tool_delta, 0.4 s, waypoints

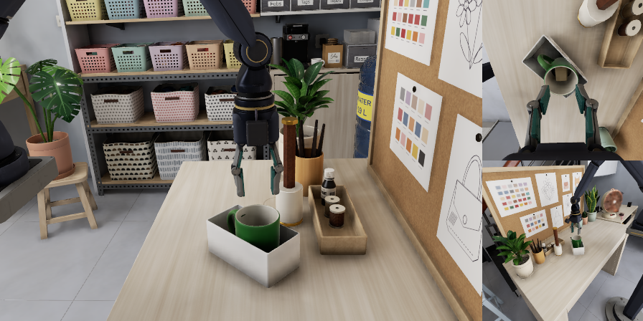R 16 299 612, 1 100 0, 100 -1 4, 46. Camera 454, -2 38 92, 100 4 0

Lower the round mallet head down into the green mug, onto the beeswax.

R597556396501500500500
